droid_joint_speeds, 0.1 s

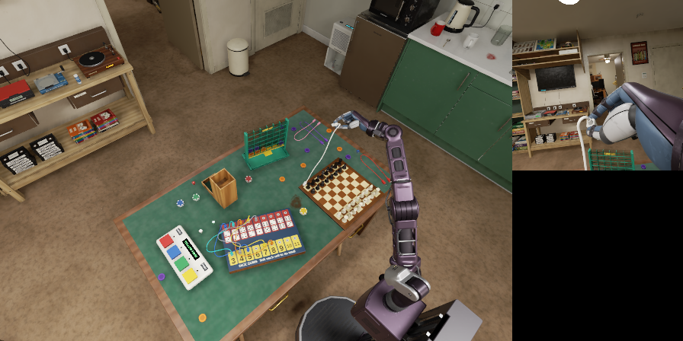R joints 152 6 134 41 -96 -58 -8, 603 -264 665, 61 64 -47, 79 -42 45, 0, tips 11 30 105, 17 48 106, 6 38 53, -8 36 48, -18 35 43. Torso joints 546. Base. Camera 200 506 1472, 44 -39 -81, -66 -75 0

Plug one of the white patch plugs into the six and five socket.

[-0.01, -0.01, 0.00, -0.02, 0.00, 0.01, 0.02, 1.00, 0.003, -0.045, 0.027, -0.010, 0.043, 0.020, 0.000, 0.000, 0.000, 0.002, 0.005, -0.011, 0.000, 0.000, 0.000, 0.000, 0.000, 0.000, 0.00]
